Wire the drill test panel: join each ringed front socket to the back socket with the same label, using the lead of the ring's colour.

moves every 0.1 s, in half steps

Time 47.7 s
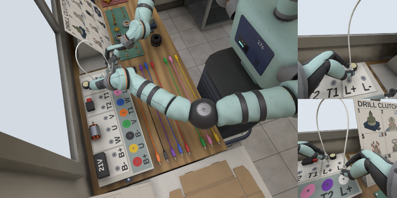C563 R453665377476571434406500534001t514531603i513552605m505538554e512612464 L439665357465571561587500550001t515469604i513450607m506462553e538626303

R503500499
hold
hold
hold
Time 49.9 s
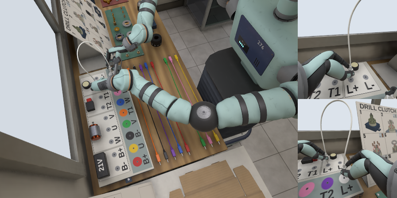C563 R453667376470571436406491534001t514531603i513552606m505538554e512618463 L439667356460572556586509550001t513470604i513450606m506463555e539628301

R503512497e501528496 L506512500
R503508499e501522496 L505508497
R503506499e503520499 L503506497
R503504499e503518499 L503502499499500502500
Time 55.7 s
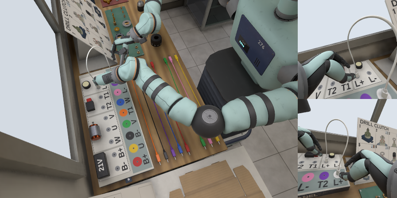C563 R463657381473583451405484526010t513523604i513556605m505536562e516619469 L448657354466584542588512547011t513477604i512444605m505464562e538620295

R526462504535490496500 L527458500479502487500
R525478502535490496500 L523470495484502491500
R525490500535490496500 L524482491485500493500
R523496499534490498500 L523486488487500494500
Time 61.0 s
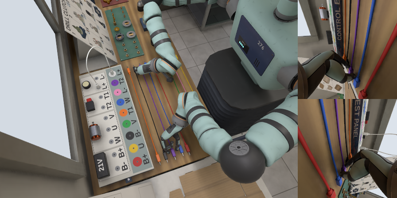C563 R486683386479571567405500469006t513526604i513553605m505537562e501621430 L518683288522571433595500531011t513477604i512444605m505464562e550608267

R502500501
Rt500499500
hold
Li501501500
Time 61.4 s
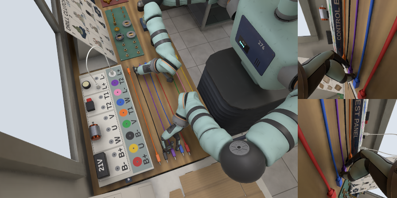C563 R486683386478571567405500469007t513525604i513553605m505537562e501621430 L518684288522571433595500531011t512477604i512444605m505464562e550608267

Rt500503500i500498500 Lt501498501i501504500
Rt500505500i500495500 Lt501496500i501506500
Lt501495500
Rt500505500i501494500 Lt501494500i501507500
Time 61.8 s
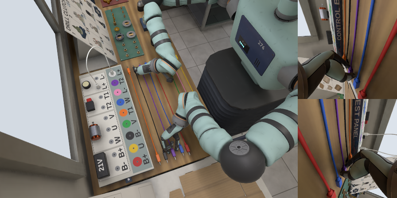C563 R486683386478571567405500469003t513528605i513551606m505537562e501621430 L518683288522571433595500531007t512475605i512445606m505464562e550608267

Rt500501500i500497499 Li501508499
Rt501506498i502492497m500500499 Lt500495500i501509499
Rt501511496i502487495m500500497 Lt500494500i501510499
R504500501t502513495i503484494 Lt500497500
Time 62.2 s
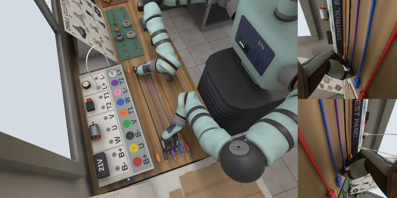C563 R486683386478571567405500469001t513530604i513550606m505537561e501621430 L518683288522571433595500531001t512470605i513448607m505464562e550608267

Rm500500497 Lt501494498i502510497m500500499
Rm500500497 Lt502489496i503514495m500500497
Rt501511496 Lt502485494i503518493
Rm500500497 Lm500500497
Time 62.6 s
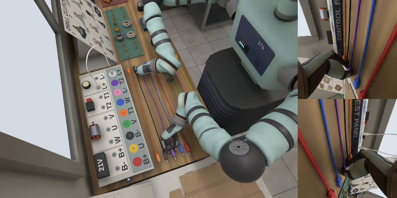C563 R486683386478571567405500469000t513531604i513550606m505537558e501621430 L518683288522571433595500531000t513469605i513449607m505463560e550608267

Lt502485495i504519493m500500497
R504498501
R504496501m500500498 L504498501i503519493m500500497
R499484502494502500500t501510497i502487495m500500498 L504492501508498501500
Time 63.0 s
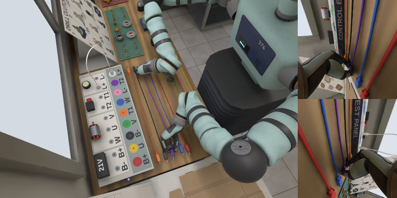C563 R486683386478571567405500469001t513530604i514549606m505537555e501621430 L518682288521571432595501531000t511468604i519450607m505463557e550607267

R496470501484504499500t501506498i501491497m500500498 L499478502515498505500
R492462504475508498500t500505499i500493498 L493462502522496509500t504488496i498516494m500500498
R488460505469510499500 L488458505527496513500t504492497i497511496m500500498
R484460505466510500500m500500501 L484460505531496516500t504493498i497510497m500499498
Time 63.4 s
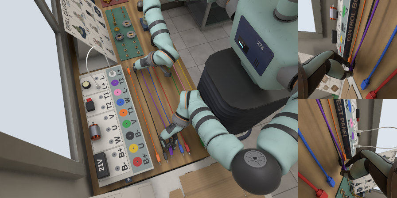C563 R484677386483582555403496475002t513529605i513549606m505537553e502617438 L516676289518582445594502534000t510469605i517451607m505463554e555603261

R482460505466508500500t501507498 L479462506531496516500
R480460504466508500500 L477462507531496514500t503491498m500499500
R478458503466510500500 L476460509529496513500t501491497m500500501
R477456501466510500500 L475454511529496515500
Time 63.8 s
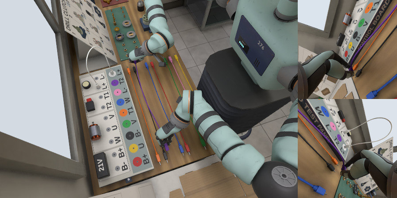C563 R479668386486594533402491484002t513529604i513549606m506537554e505613449 L510669291510594467593504538001t512470605i514451607m505462554e563600254

R477456499469508499500 L470450514529496515500
R479454500471508499500 L470450516529496513500t500491497
R477452499471508499500 L470450516529496513500
R478446497466508500500 L468448515529496515500
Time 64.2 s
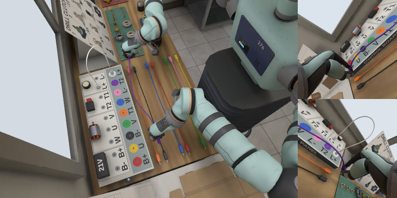C563 R474659385489599510401489492002t513529604i513549606m506537554e508610457 L503658295500599489591505542001t510470605i514451607m505463554e568598251

R478438495466510500500 L465446518527496515500
R480430491466510500500 L464440520525496512500t500491497i501511496
R483426488466508500500 L461432525527496513500t500490497
R487430488471508499500 L456424528527496515500t501489497i502512496
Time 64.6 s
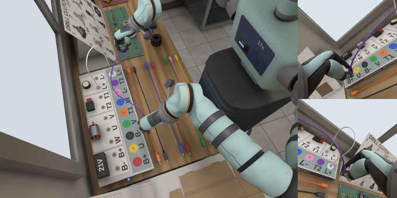C563 R469644382489598485401489502002t513529604i513549606m506537554e511605462 L494645301490599509589505546001t509470605i513451606m505463554e569595251

R490434486475506500500 L452420531527496515500t502487496i502513495m500500499
R492434487475506500500 L452420533527496515500t503485496i503515495
R490432484473508498500 L451422535527496515500t503484495i502516494
R488432479471508499500 L446432537527496515500t504483494i502517493m500500499
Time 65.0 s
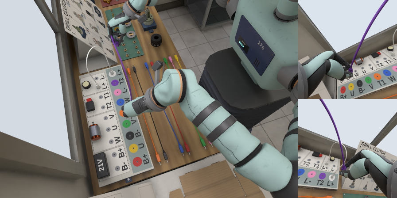C563 R466629378489594466401492510002t513529604i513549606m506537554e513601463 L482628309479593529587504549000t507469604i515452606m505463554e565592254

R483436474468508500500 L439444541527496513500t504485495
R479454468468508500500t501508497i501491497 L429460547525498512500
R479474466471508499500t502510497i502490497m500500499 L421478551521498513500t506484495
R485488474479506500500t502511496i502488496 L418496554519496512500
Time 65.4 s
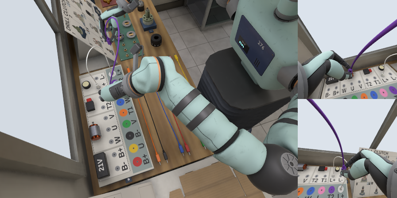C563 R461619371487583446402495517001t513529604i513549606m506537554e511601461 L466618319471584545586502552000t506470604i514453606m505462553e555594263

R491502482487504500500t501512496i502487495 L420510554517496512500
R488528477484504499500t501511497i502489496m500501499 L430530549518496510500
R484552472479506500500t501507498i501493498 L443552541516498509500
R488574477483504501500t501506498i501494498 L465576525510498507500e480552529
